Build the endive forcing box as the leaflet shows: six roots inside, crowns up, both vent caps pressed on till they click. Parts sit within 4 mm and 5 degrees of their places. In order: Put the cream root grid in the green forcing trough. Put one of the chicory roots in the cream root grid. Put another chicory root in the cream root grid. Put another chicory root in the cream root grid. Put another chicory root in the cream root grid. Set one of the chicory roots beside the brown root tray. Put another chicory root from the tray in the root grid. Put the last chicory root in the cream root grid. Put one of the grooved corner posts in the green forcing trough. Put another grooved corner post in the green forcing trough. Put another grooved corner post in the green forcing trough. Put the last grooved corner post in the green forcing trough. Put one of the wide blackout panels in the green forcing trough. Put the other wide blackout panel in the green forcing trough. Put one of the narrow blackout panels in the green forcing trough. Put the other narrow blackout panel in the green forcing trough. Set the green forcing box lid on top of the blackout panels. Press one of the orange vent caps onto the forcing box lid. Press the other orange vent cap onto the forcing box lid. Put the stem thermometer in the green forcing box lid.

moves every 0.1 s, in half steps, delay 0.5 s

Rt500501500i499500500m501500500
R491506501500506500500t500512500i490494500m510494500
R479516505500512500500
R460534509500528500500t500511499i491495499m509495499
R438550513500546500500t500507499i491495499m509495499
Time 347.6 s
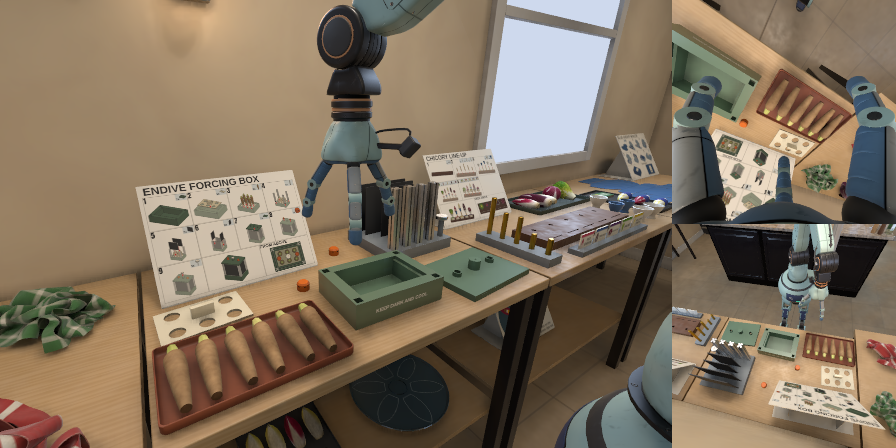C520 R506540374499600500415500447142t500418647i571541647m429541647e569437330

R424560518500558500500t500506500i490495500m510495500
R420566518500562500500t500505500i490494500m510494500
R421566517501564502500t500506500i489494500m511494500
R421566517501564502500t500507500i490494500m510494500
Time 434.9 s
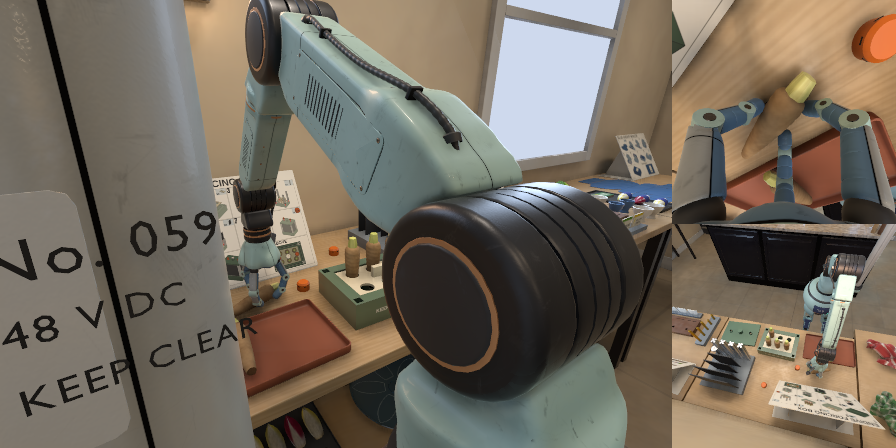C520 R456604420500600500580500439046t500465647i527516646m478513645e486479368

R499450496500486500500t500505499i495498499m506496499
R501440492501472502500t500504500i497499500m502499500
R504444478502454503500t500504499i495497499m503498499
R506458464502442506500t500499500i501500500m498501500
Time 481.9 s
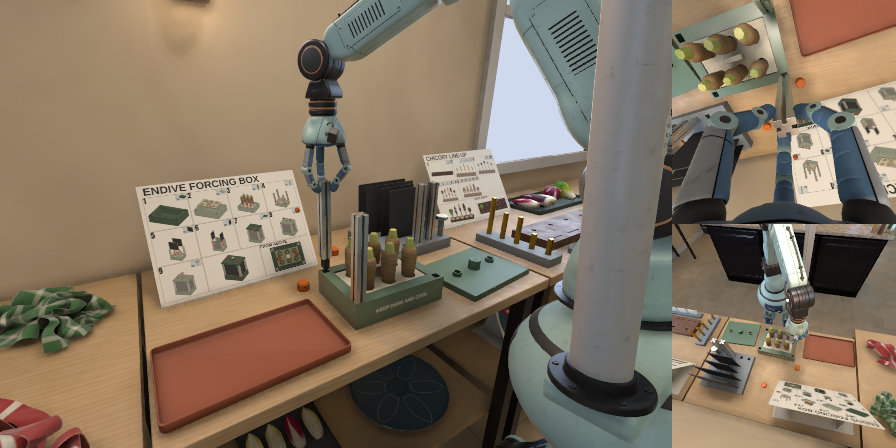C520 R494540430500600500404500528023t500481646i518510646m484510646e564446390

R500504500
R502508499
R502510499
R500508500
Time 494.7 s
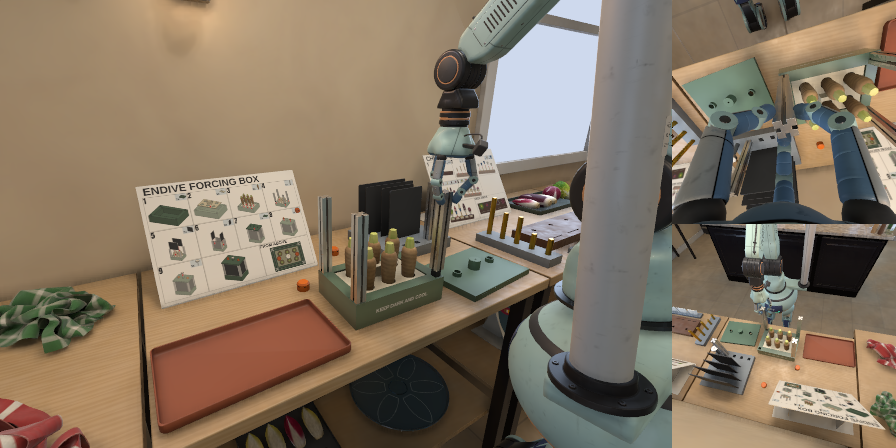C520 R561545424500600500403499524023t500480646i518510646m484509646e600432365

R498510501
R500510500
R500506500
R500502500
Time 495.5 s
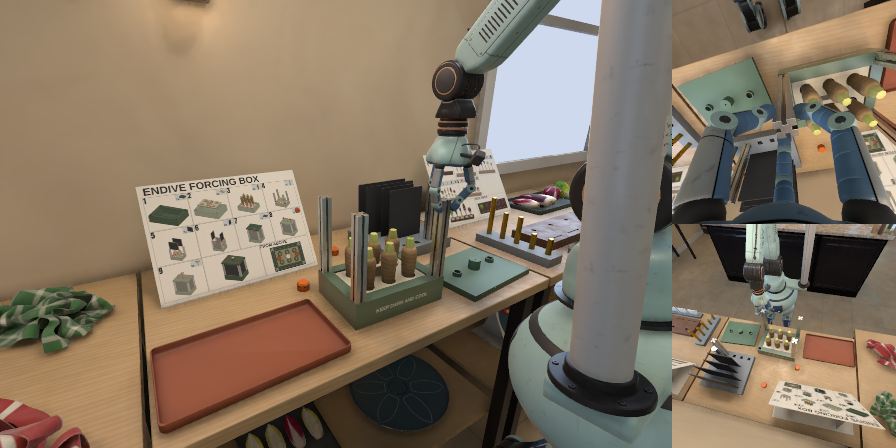C520 R560550424499600500403499524023t500480646i518510646m484509646e598432368

hold
hold
Rt501516493m515490492
hold
Rt501513494i486488491m512492493
Rt500505498i494495497m505497498
Rt500499500i501500500m499501500
Rt500497500i503501500m498502500
Rt500496500i504502500m496502500
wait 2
Rm498501500
R500498500t500498500i501501500m497502500
R500484500i501501500
R501468502t500497500i502502500m497502500
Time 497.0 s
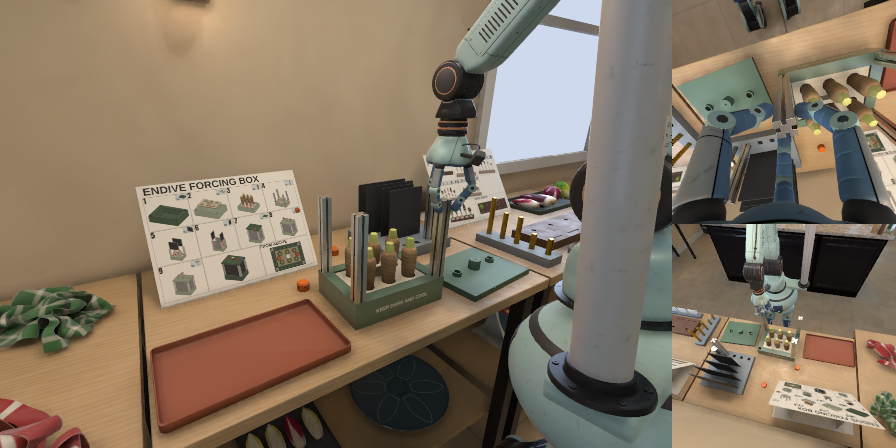C520 R560550424499600500403499524030t500476647i521511647m481511646e598432368

R503450510
R505440524
R512444551
R518458580
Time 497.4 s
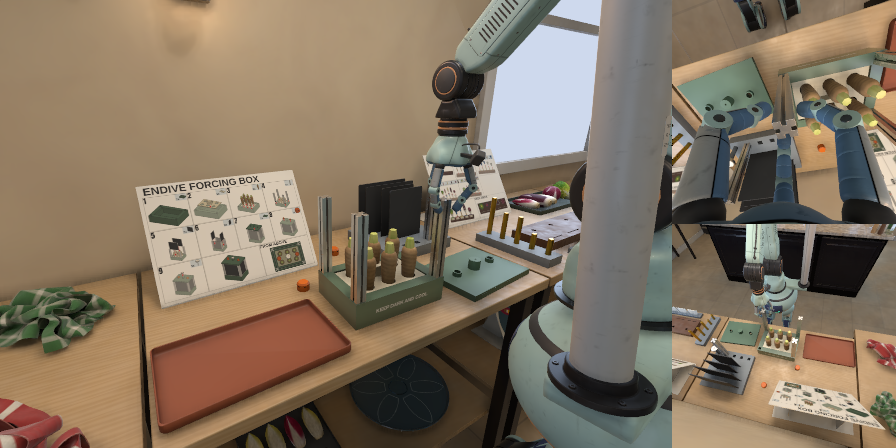C520 R560548424499600500403499524036t500474647i523513647m478513646e598432367

R522476600499500498500
R523490604
R525500603
R525504603
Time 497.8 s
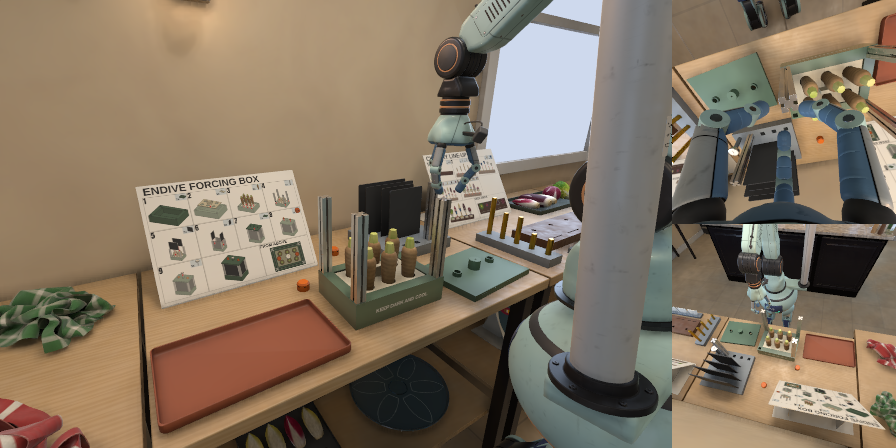C520 R562536430499600501403499524040t500472647i524514647m476514646e600432364

R526508605
R524510606
R523512604502502499500
R523516601
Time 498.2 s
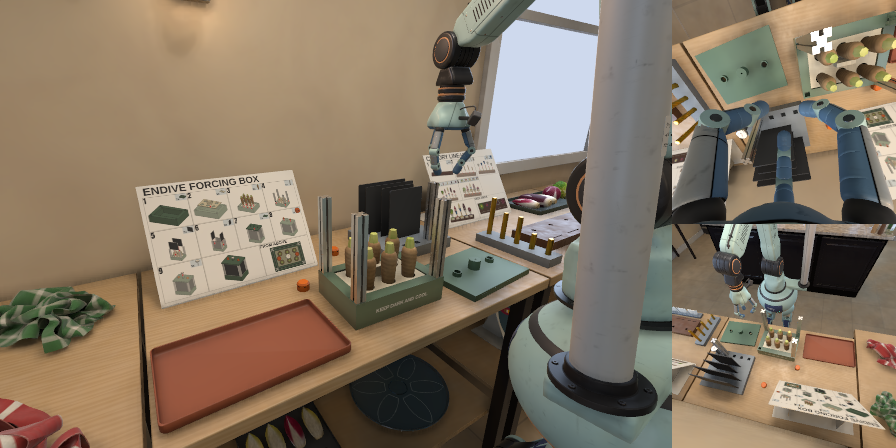C520 R567533452500600499403500524040t500472647i524514647m476514646e594434378

R523528597
R520538594
R516544574
R509544547
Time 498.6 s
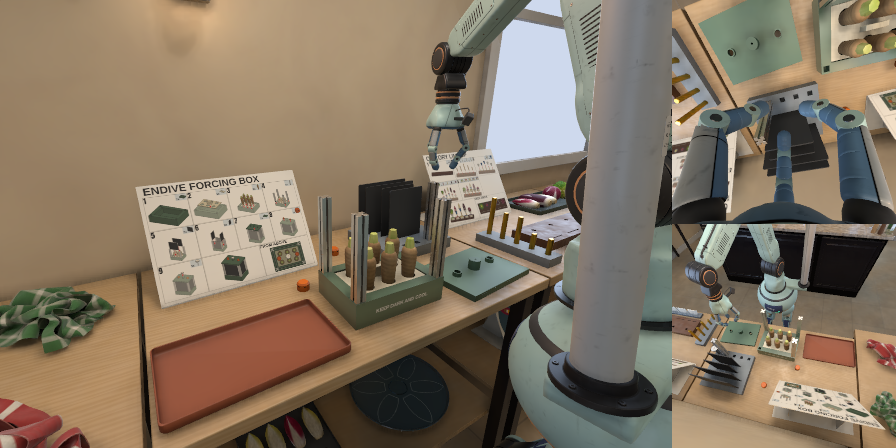C520 R572535475500600499403500525040t500472647i524514647m476514646e590440397

R505536524
R501522509
R500510500
hold
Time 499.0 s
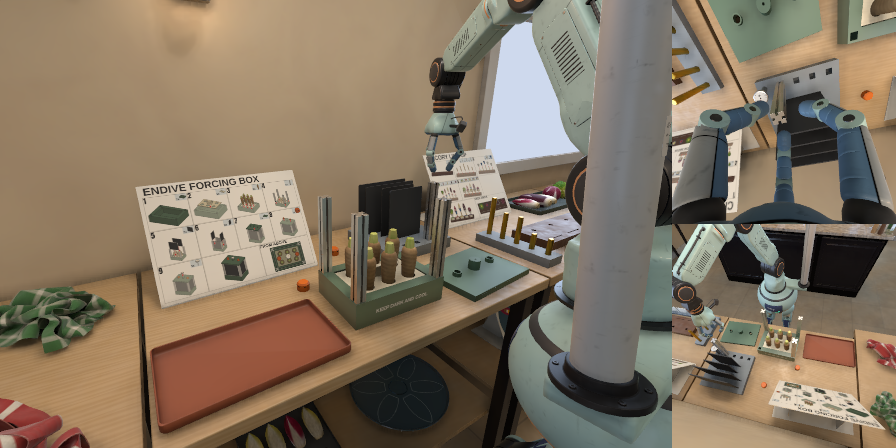C520 R576542494500600499403500525040t500472647i524514647m476514646e590451414

hold
R500500500
hold
R499510506
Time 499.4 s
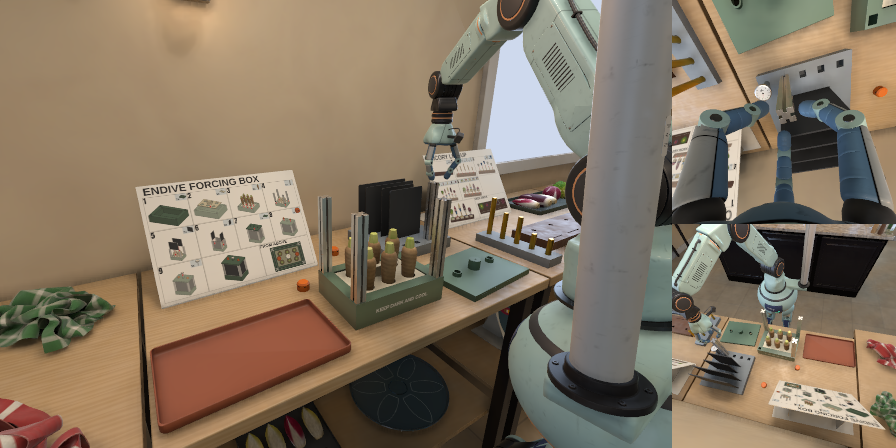C520 R577547498500600500403500525040t500472647i524514647m476514646e589453418

R495522511
R495534511
R497538507
R498530504
R498518501
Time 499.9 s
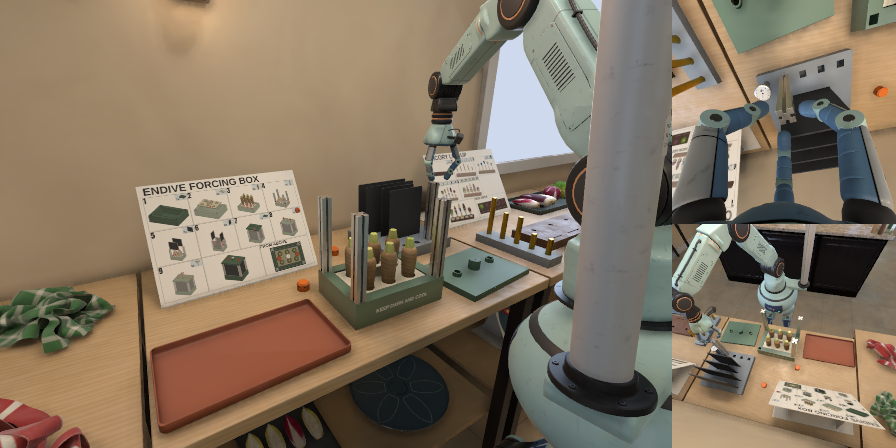C520 R577547498500600500403500525040t500472647i524514647m476514646e589453418

R500508500
hold
Rt500505500i496497500m503498500
Rm504498500
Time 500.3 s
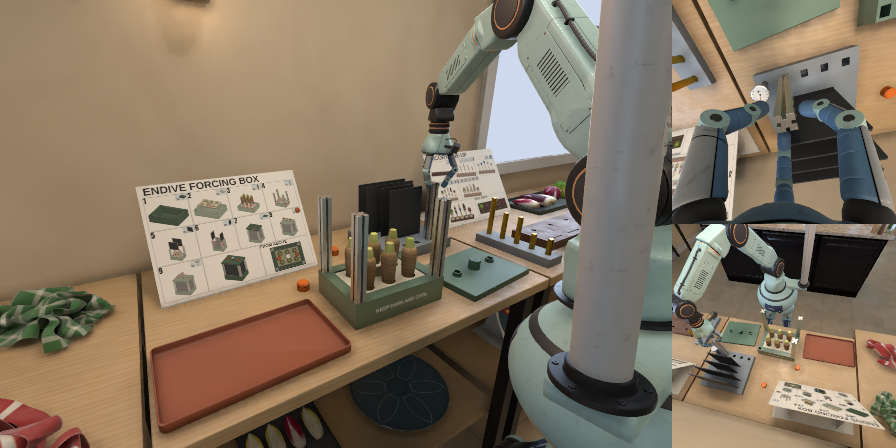C520 R576555500500600500403500525040t500472647i524514647m476514646e589457422

Rt500505500i496497500m504498500
Rt500505500i495497500m504498500
Rt500505500i495498500m504498500
Rt500505500i495498500m504498500
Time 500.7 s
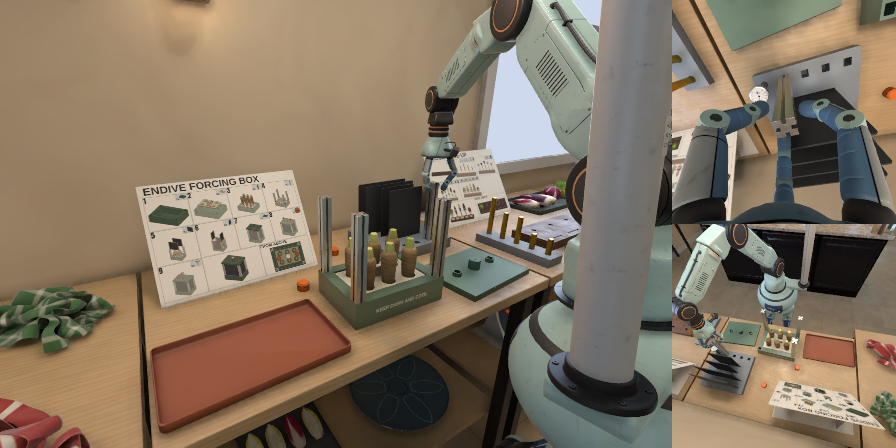C520 R576556500500600500403500525039t500473647i524514647m476514646e589457422

Rt500500499i500500499m504497500
Rt500505498i493495497m505496498
Rt500511495i486491493m512492494
Rt500513494i485491492m513493492
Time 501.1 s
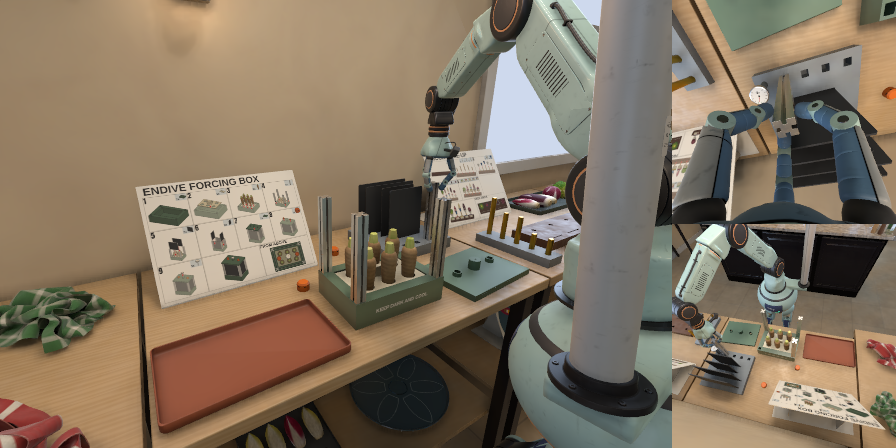C520 R576556500500600500403500525027t500479647i519511647m481511646e589457422

Rt500512495i486492493m512493493
Ri487491493
hold
hold
R500482500
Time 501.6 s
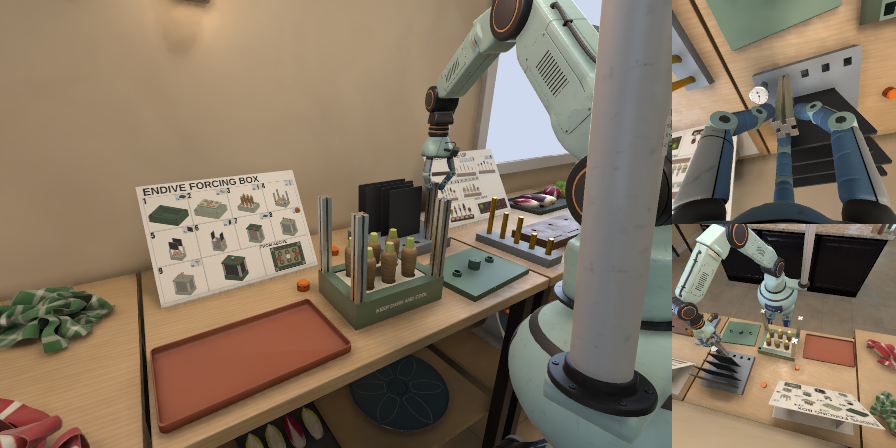C520 R576556500500600500403500525024t500480647i517510647m483510646e589457422

R500462500
R500438500
R498422497
R488420487t500513495i486489492m514492493
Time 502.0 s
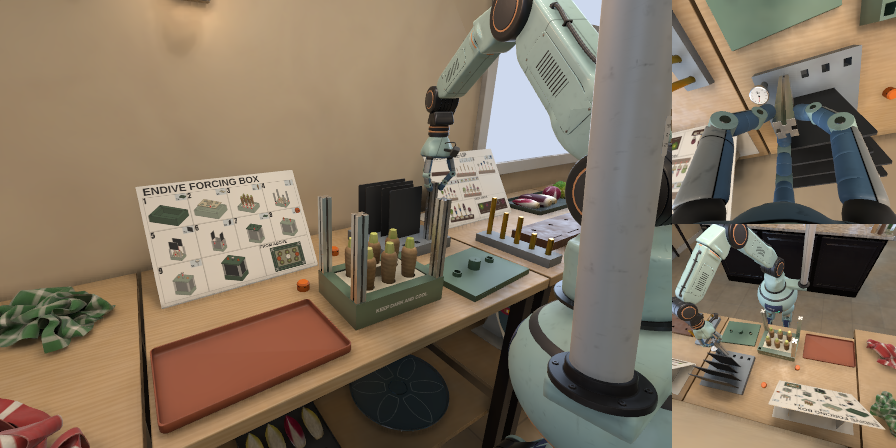C520 R576556500500600500403500525024t500480646i517510646m483510646e589457422

R476430470t500514494i484488491m515491492
R458444449500502500500t500516492i482487489m517490490
R443460430
R436474421
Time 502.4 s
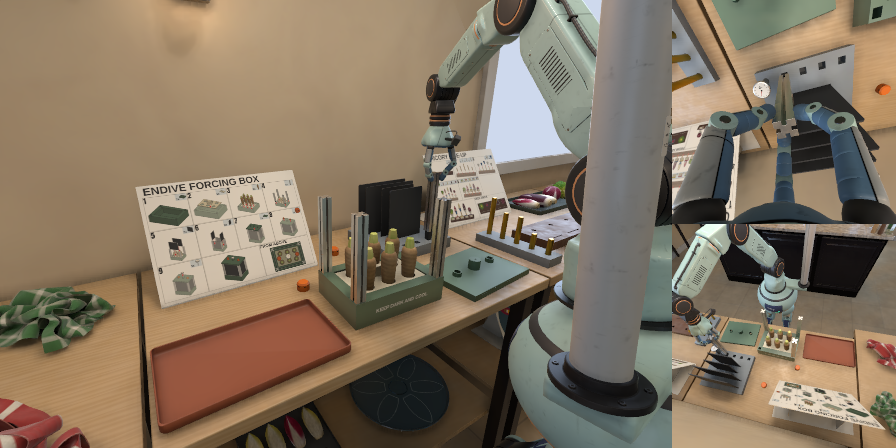C520 R576544499500600500403500525024t500480646i517510646m483510646e589454418

R433484417t500515493
R435492419497502500500
R433500420
R434512422
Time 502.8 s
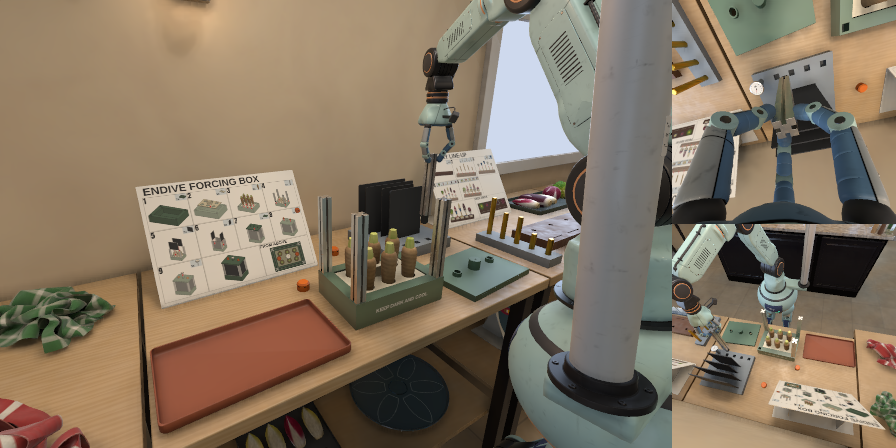C520 R568531489500600501403500526023t500481646i517510646m484510646e588446407

R438524424
R454534442
R470540462500502503500
R484532482
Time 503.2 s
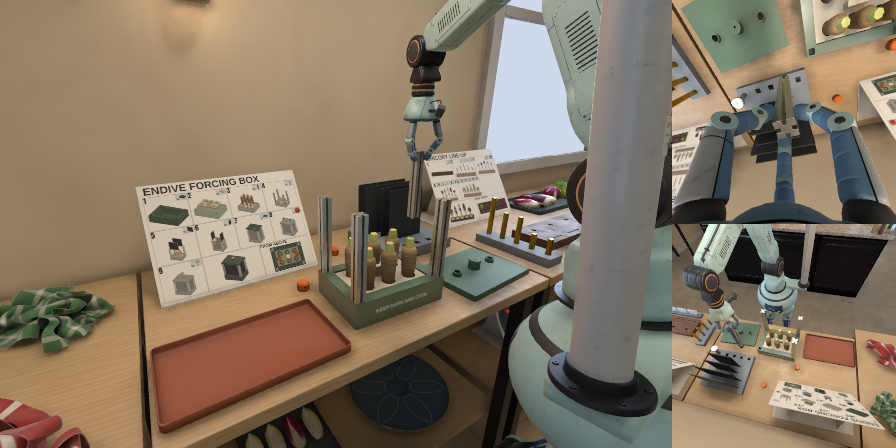C520 R555529473501600500404501527023t500481646i517510646m484510646e586442398

R495518493m516489491
R499508498
hold
hold
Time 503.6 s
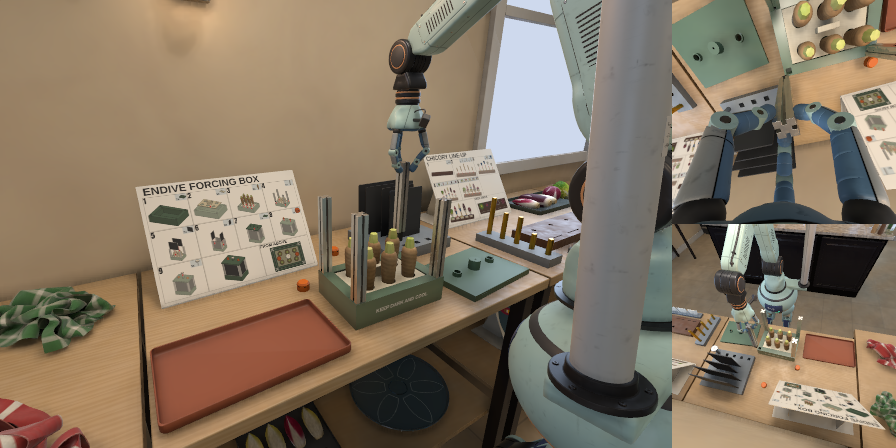C520 R543535459501600500404501527023t500481646i517510646m484510646e584439391

hold
R502500499
R502502499
R502504496500502500500
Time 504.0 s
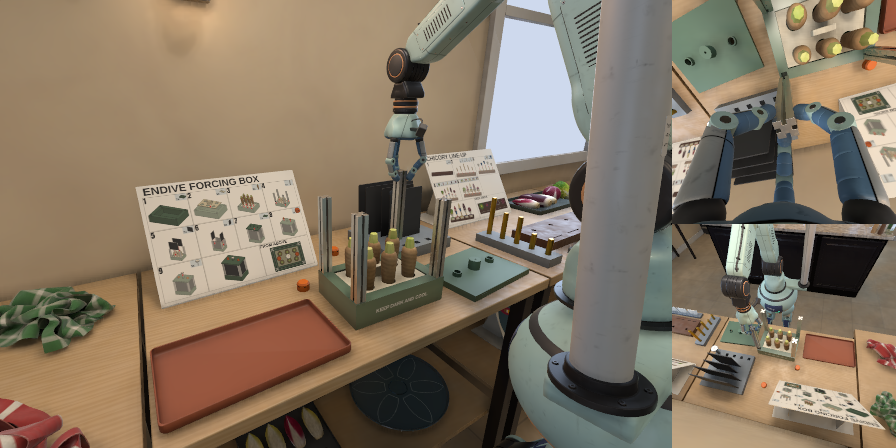C520 R542539457500600500404500528023t500481646i517510646m484510646e584439391

R503504493
R501502494500502500500
R500502497
hold
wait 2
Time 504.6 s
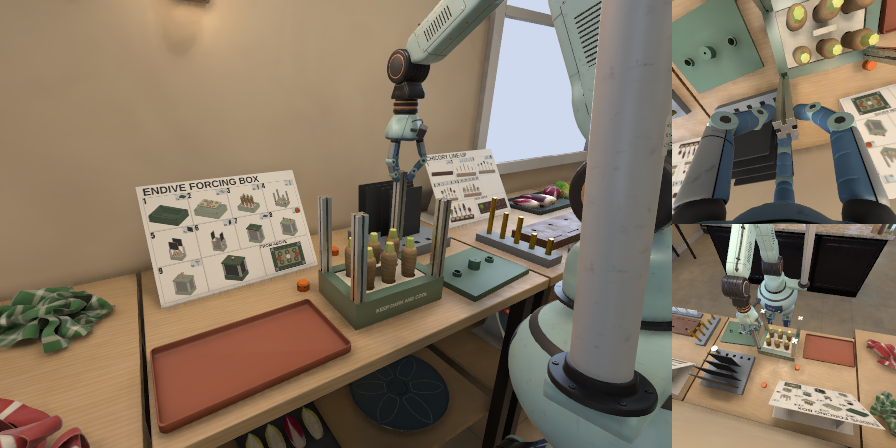C520 R542540456500600500404500529023t500481646i517510646m484510646e584439391

R502502499
R502506499
R502508499
R500510500i483486489m515488491
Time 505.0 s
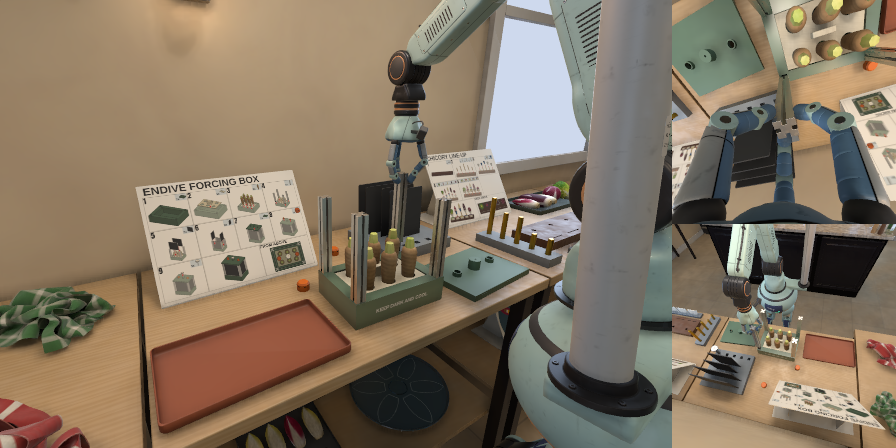C520 R542540456500600500404500529023t500481646i517510646m484510646e584439390

R500510500
R500510500
R500510500
R500510500
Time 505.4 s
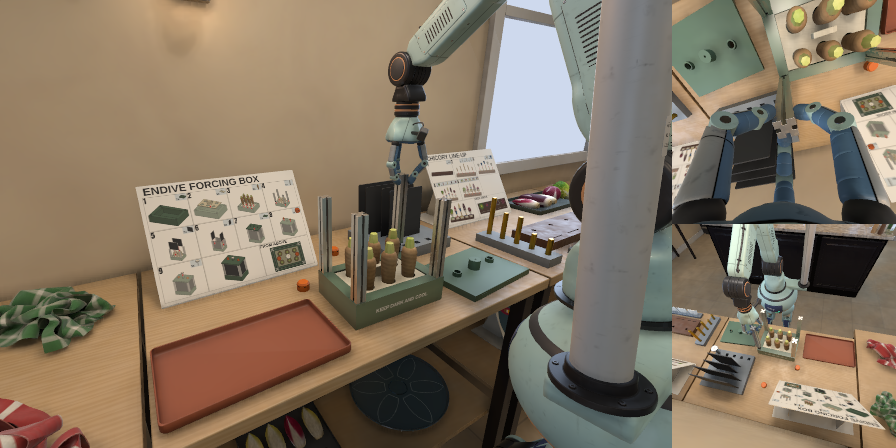C520 R543542456500600500404500529023t500481646i517510646m484510646e584439391

R500510503
R500510503
R500510503
R500508503
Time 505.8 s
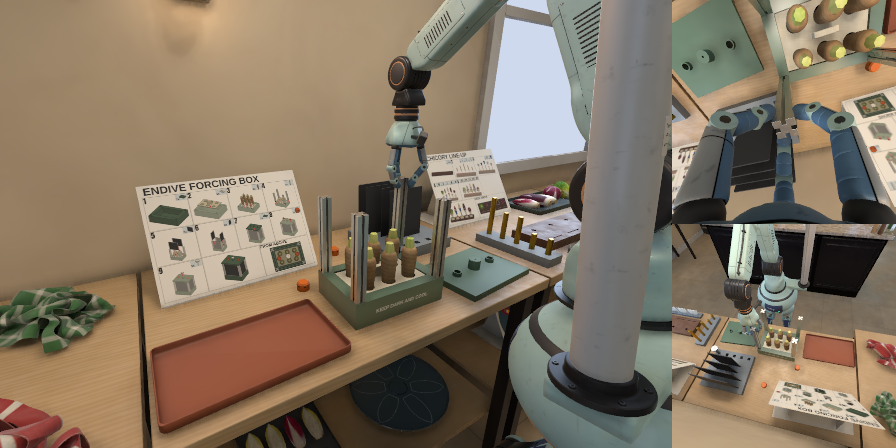C520 R543544456500600500404500529023t500480646i517510646m483510646e583440392

R498510501
R498510501
R500510503
R500510503
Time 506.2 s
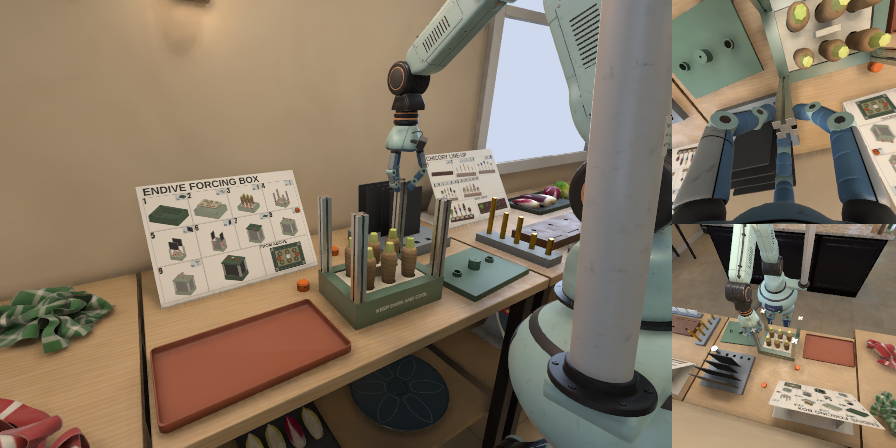C520 R543546456500600500404500529023t500480646i517510646m483510646e583440393

R498508501
R500500500
hold
R500500500
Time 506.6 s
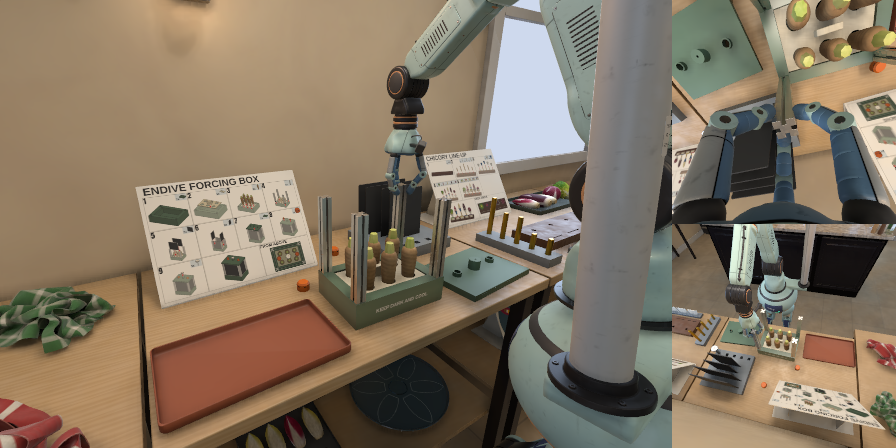C520 R542549457500600500404500529023t500480646i517510646m483510646e582441394

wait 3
Ri484487491m514489492
Rt500507497i492494496m507495497
Rt500499500i501500500m499500500
Rt500498500i502501500m498501500
Rt500496500i504502500m496502500
hold
Rt500497500
Ri502501500
hold
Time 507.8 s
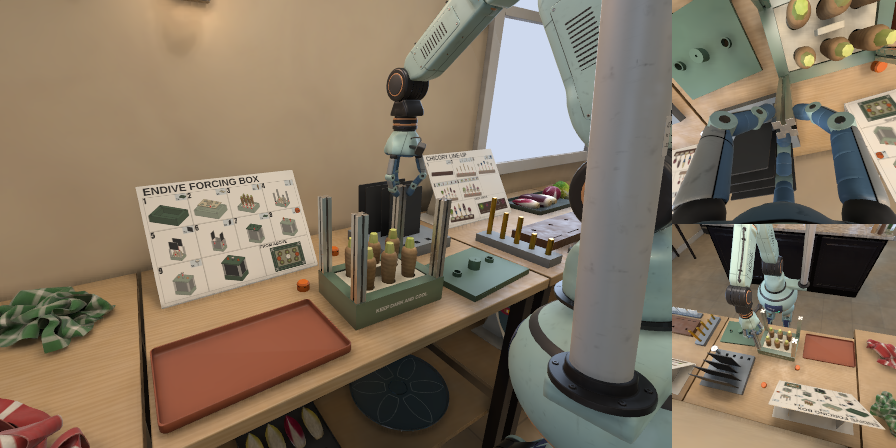C520 R542549457500600500404500529025t500479647i517510646m483510646e582441394

R500490500t500498500i502501500m498501500
R500476500t500501500i499500500m500500501
R501458504500504500500t500503499i497499499m502499499
R502444513499510498500t500508498i491495497m509495497
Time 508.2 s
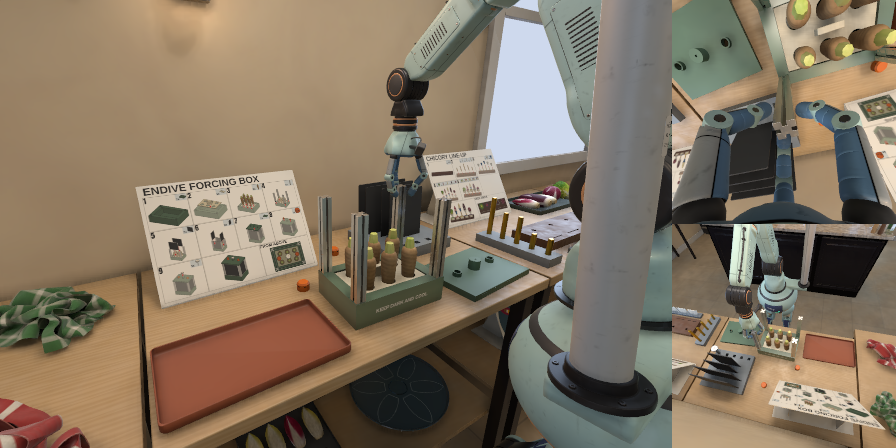C520 R542549457500600500404500529033t500475647i521512646m479512646e582441394

R502446538499518498500t500502499i498499499m503499499
R503458569500524500500t500506498i492495497m508496497
R504478591500528500500t500498501i503502502m497502502
R508494600500530500500t500504499i496497499m504498499
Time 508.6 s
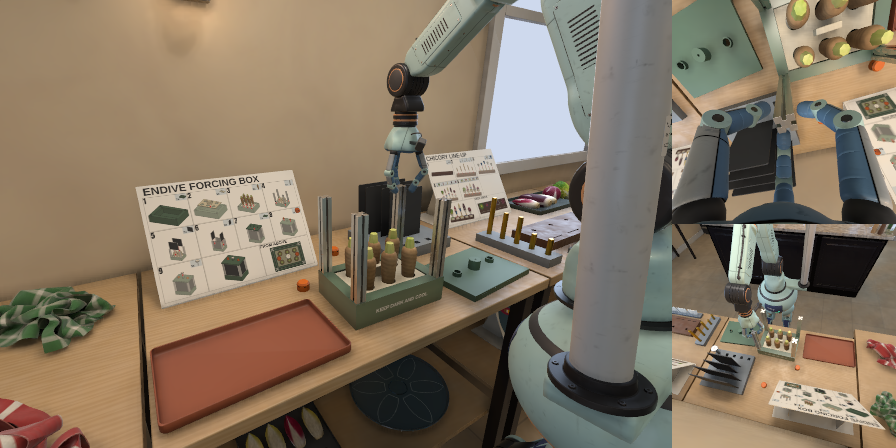C520 R542544457500600500405500530034t500475647i521512646m479512646e583440393

R508506600502528499500t500497501i504502502m496502502
R508514600502528499500t500504499i495497498m505497498
R507520599502528499500t500498501i502501501m498501501
R506522601503528500500t500504499i494497498m506497498
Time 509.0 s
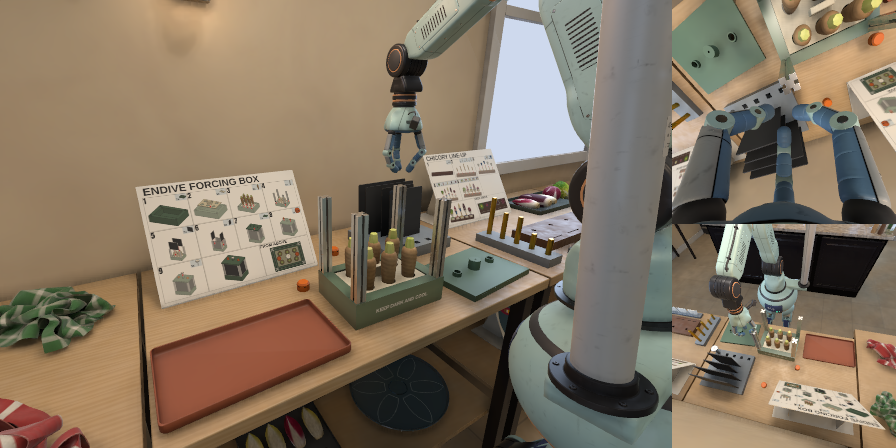C520 R543535468500600500410500543021t500480645i516509644m485509644e582441395

R507524599503526500500t500509496i488494494m511493494
R507530596503526500500t500498501i503502502m497502502
R505536585503526500500
R504540578500524500500
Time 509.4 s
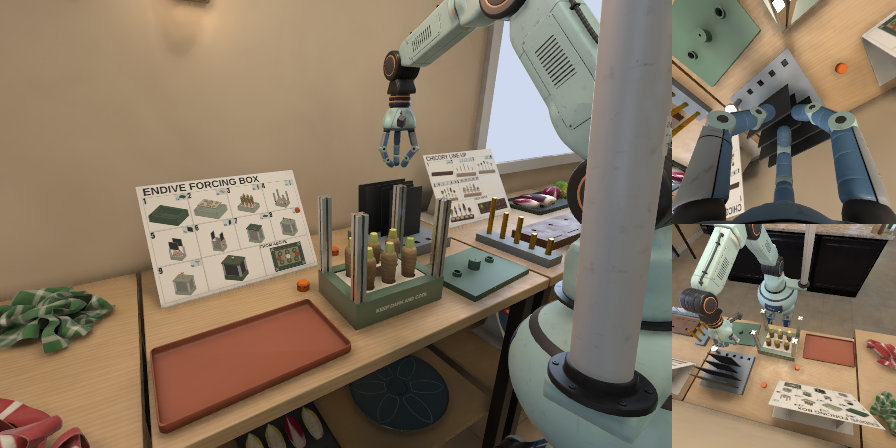C520 R544537492501600499423501564019t500481645i515508645m486509644e577455416

R504544561500520500500
R503544542503516500500
R502534523503512500500m499500500
R500522510
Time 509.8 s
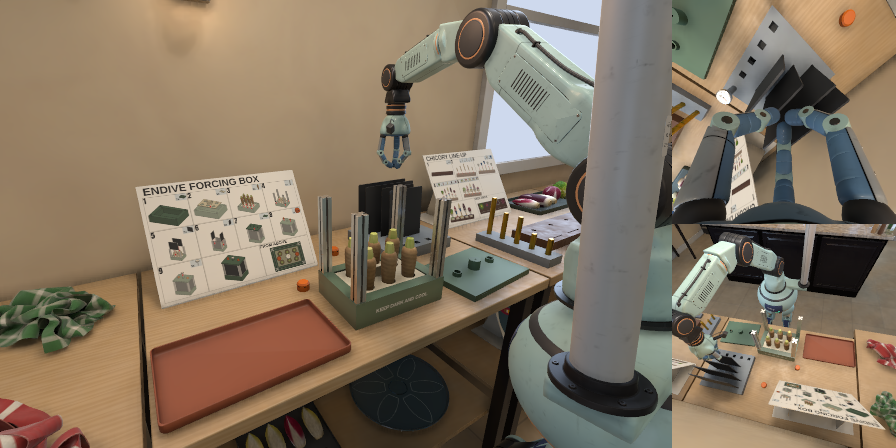C520 R546543513500600499438501578017t500482645i513508645m487508645e575473432

R500512503
R498504501500502500500
hold
R500500500
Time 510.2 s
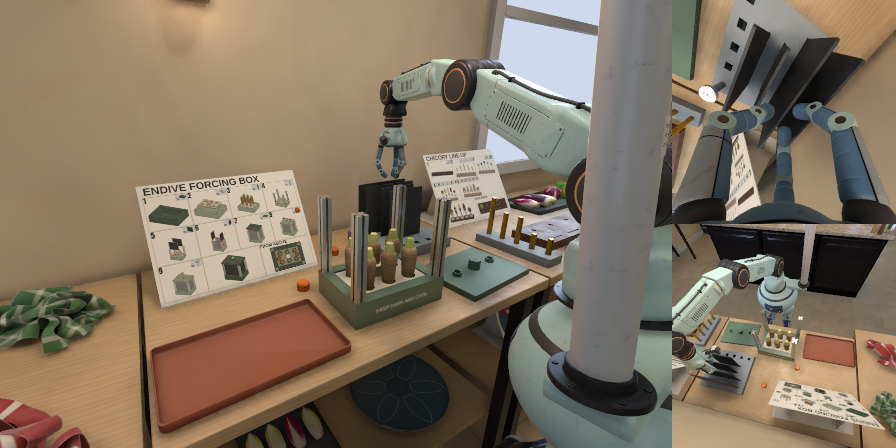C520 R547552523500600499448501586026t500479646i518510647m482511647e575490441

hold
R500508503
R496520508
R495530511
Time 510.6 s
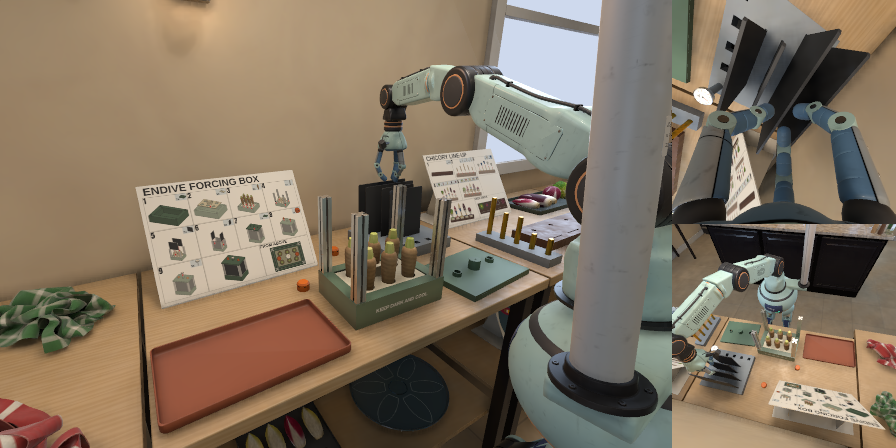C520 R546554523500600499449501586026t500479646i518510647m482510647e574491442

R496538508
R498534504
R500522503
R500510500
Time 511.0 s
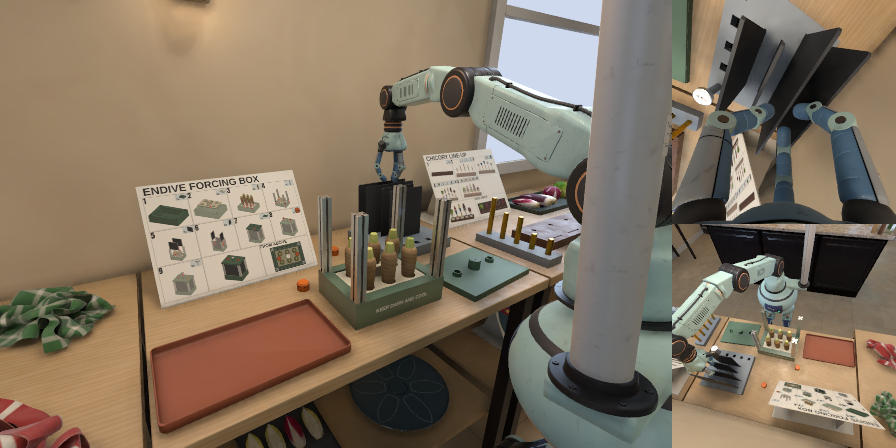C520 R546556524500600499449501586026t500479646i518510647m482510647e574493443

R500504500
hold
Rt500504500i495497500m504498500
hold
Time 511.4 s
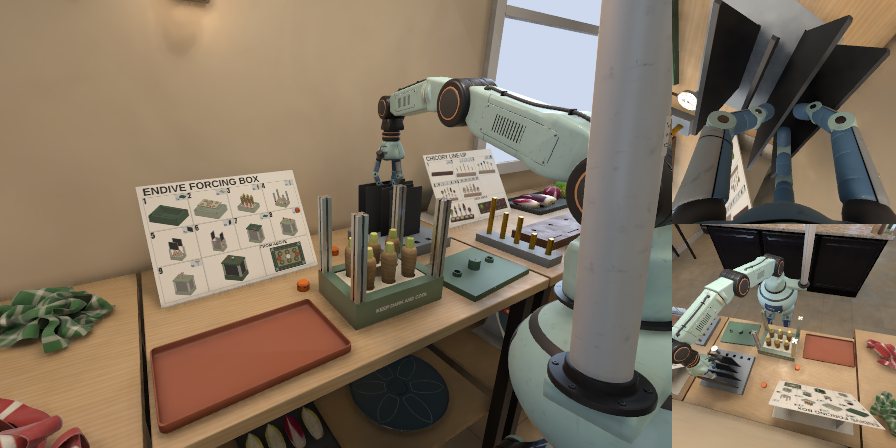C520 R545562525500600499449501586026t500479646i518510647m482510647e574497444

Rt500504500m504498500
Rt500504500i495497500m504497500
Rt500504500i495497500m504497500
Rt500504500i495497500m504497500
Rt500504500i495497499m505498500
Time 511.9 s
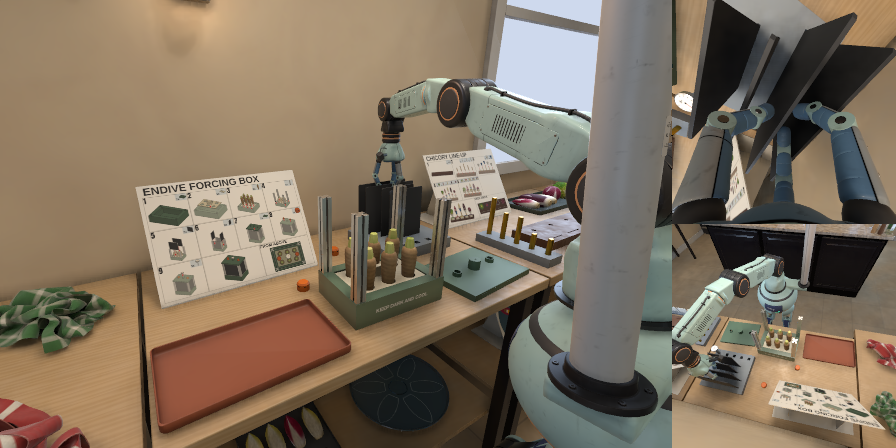C520 R545563525500600499449501586023t500480646i516509647m483510647e574497444

Rt500504500i495497499m505498500
Rt500499500i497498500m505497500
Rt500499500i500499500m505497500
Rt500505497i494496496m506496496
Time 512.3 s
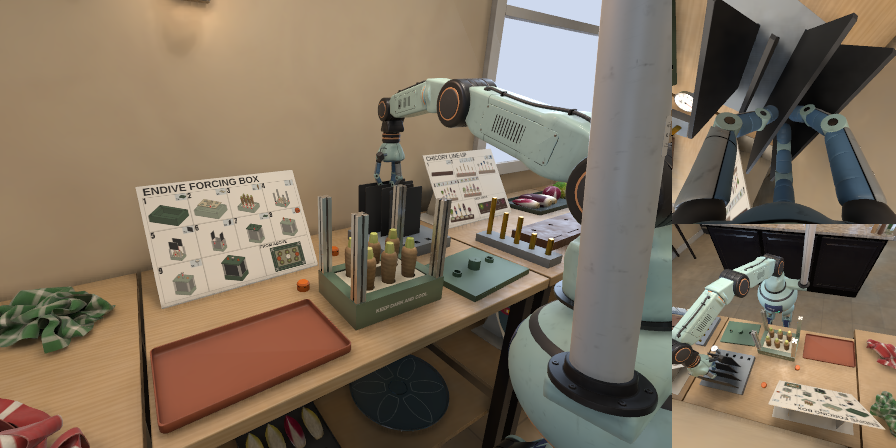C520 R545563525500600499449501586011t500485646i511506647m488507647e574497444

Rt500515493i484491489m515491489
Rt500522489i475486481m523487481
Rt500522487i474485479m524486479
Rt500520488
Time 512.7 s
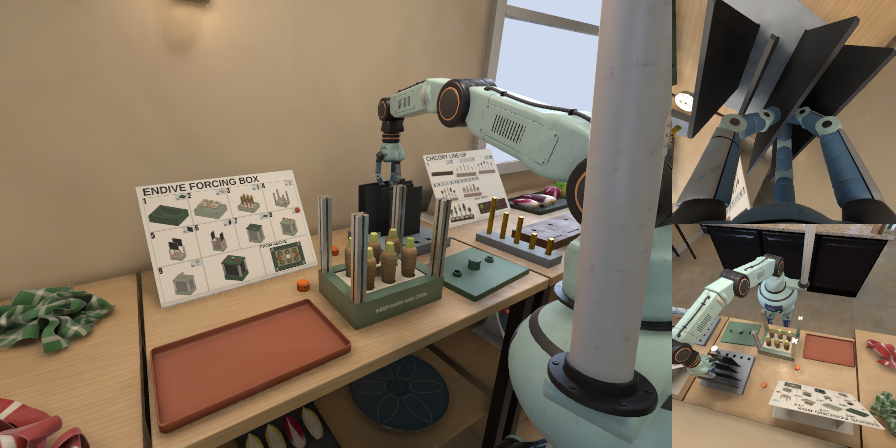C520 R545563525500600499449501586005t500487647i507505647m492505647e574497444

Rm523485480
hold
hold
R500482497503500500500
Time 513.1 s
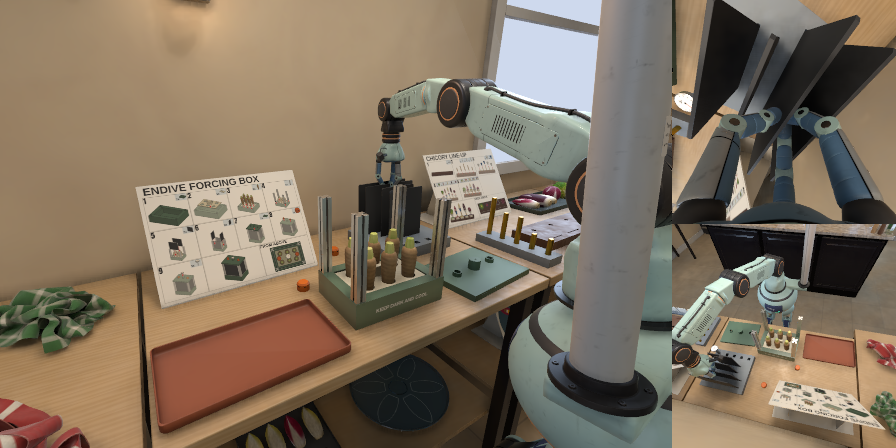C520 R545563525500600499449501586000t500490646i506504646m495504646e574497444

R504462495504500502500
R506436491508500504500
R506420488509500506500
R508412487509500506500
R508414487509500506500
R508414487508500504500
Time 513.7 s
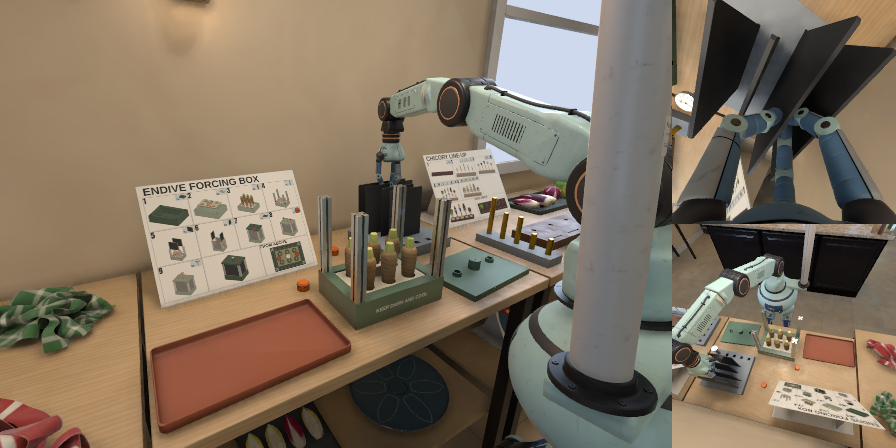C520 R545560525500600501449499586000t500490646i505504646m495504646e574492442

R508412487508500504500
R508414487509500506500
R507416485509500506500
R506416484508500504500
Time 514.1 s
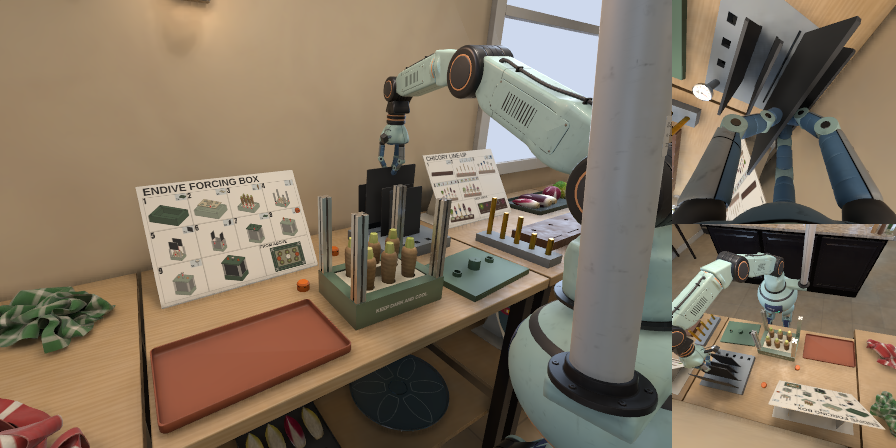C520 R547543523496600507450491586000t500490646i505504646m495504646e577476435

R504418478
R500428456500502500500
R494438430496502498500
R489450409495500496500
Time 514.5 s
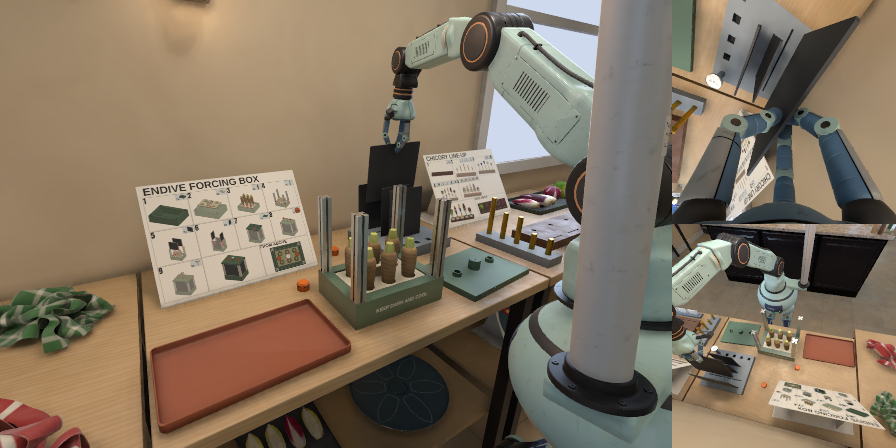C520 R548527520492599513450485585000t500490646i505504646m495504646e580468429

R485462400495500496500
R485470397493502497500
R485476397493500497500
R484480396493500497500
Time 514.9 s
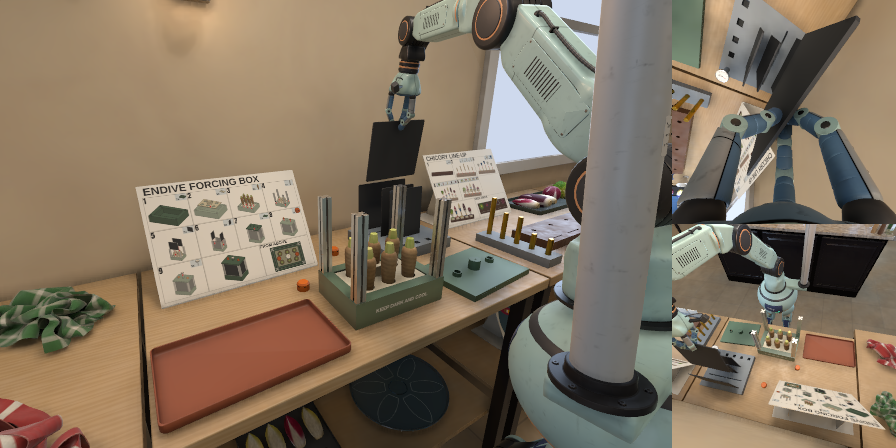C520 R549508512491598517451481585000t500490646i505504646m495504646e582456418

R484480396493500497500
R483480397493500497500
R483482397495502496500
R483482397495502496500
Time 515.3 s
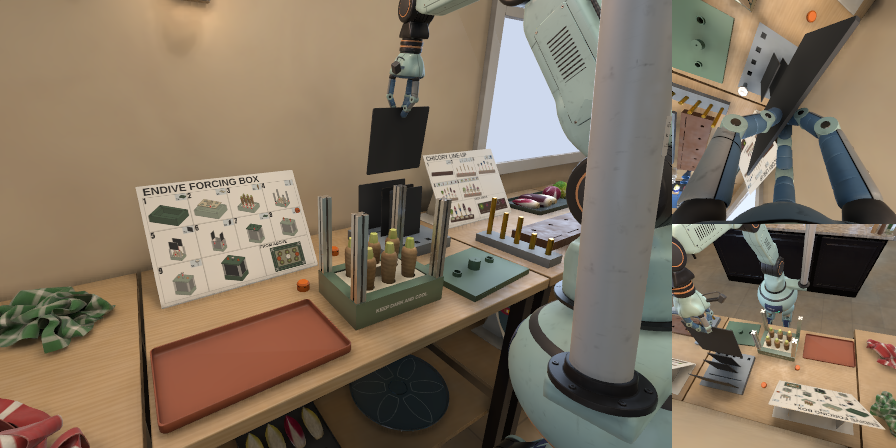C520 R546500491493599513451485586000t500490646i505504646m495504646e584443400

R483480397493500497500
R485480397493500497500
R484482396493500497500
R483488397493500497500
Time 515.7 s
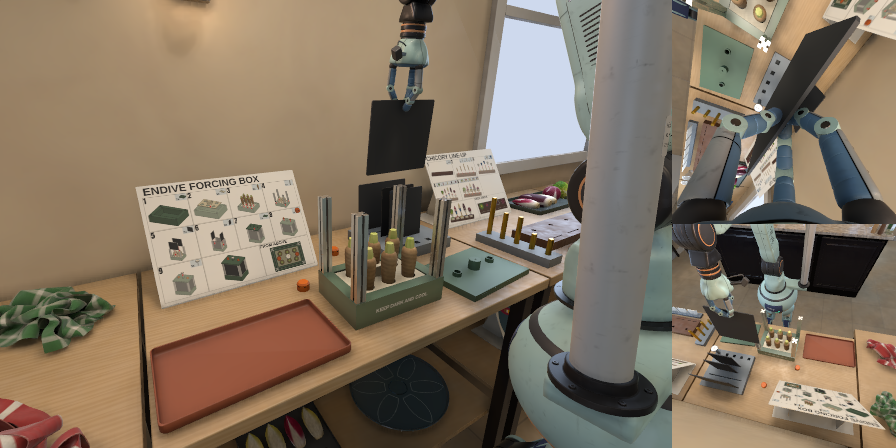C520 R543496468495599510451489586000t500490646i505504646m495504646e589436384

R483494397493502497500
R484504398493502497500
R483516404493500497500
R485530424494500499500
